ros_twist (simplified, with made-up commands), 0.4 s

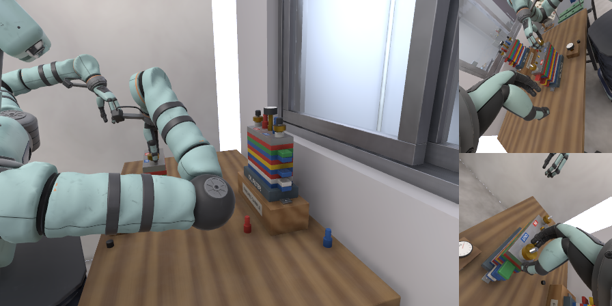R 418 31 978, 0 1 -100, 28 96 1, 42, tips 12 12 104, 20 67 105, 5 66 105. L 371 340 1041, 0 0 -100, -50 87 0, 34, tips 13 -16 104, 20 -62 105, 5 -63 105. Base. Camera 222 -668 1180, 50 82 -28, 84 -53 -5

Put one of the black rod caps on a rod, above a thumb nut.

right_twist: {linear: {x: 0.001, y: -0.001, z: 0.001}, angular: {x: 0.00, y: 0.00, z: 0.00}}
right_gripper: {position: 0.040}
right_thumb: {thumb_x: -0.003, thumb_y: 0.005, thumb_z: 0.002}
right_index: {index_x: 0.000, index_y: 0.000, index_z: 0.000}
right_middle: {middle_x: 0.000, middle_y: 0.001, middle_z: 0.003}
left_twist: {linear: {x: 0.000, y: 0.000, z: 0.000}, angular: {x: 0.00, y: 0.00, z: 0.00}}
left_gripper: {position: 0.034}
left_thumb: {thumb_x: 0.000, thumb_y: 0.000, thumb_z: 0.000}
left_index: {index_x: 0.000, index_y: 0.000, index_z: 0.000}
left_middle: {middle_x: 0.000, middle_y: 0.000, middle_z: 0.000}
cmd_vel: {linear: {x: 0.000, y: 0.000}, angular: {z: 0.000}}
